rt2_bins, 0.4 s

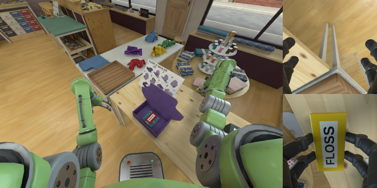R 551 -547 112, 0 0 -100, -41 91 0, 46, tips 18 -31 146, 18 30 146, -18 31 146, -18 -31 146. L 450 255 132, 10 0 -100, 0 100 0, 117, tips 19 67 147, 18 -66 147, -18 -66 147, -18 67 147. Base. Camera 108 -7 714, 61 -4 -79, -7 -100 0

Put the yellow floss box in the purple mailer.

0 128 128 135 128 128 128 192 128 128 128 128 128 128 128 128 128 128 128 128 128 128 135 128 128 128 19 128 128 128 128 128 128 128 128 128 128 128 128 128 128 128
